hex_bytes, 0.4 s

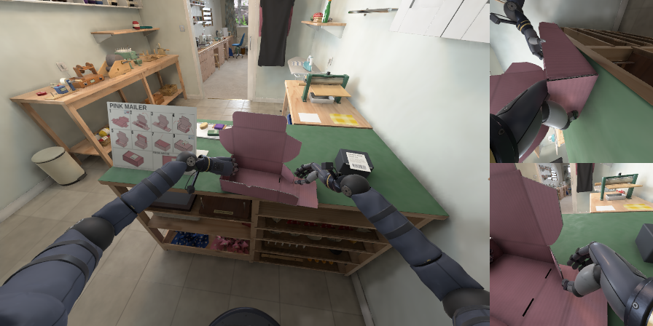R 221 502 468, -63 73 25, 26 -11 96, 30, tips 15 24 124, 21 69 125, 4 69 126, -13 70 122, -28 72 109. L -70 524 532, 18 69 70, -97 0 25, 4, tips 15 -38 123, 19 -56 124, 4 -57 123, -13 -57 122, -28 -57 109. Base. Head 2 42. Camera 549, 0 67 74, 100 0 0

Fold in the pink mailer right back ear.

9819AD8AC8E99CE8F2AF1800800800800800800800800800800800800800800800800800800800800800FFF800800800800800800800800800800800800800800800800800800800800
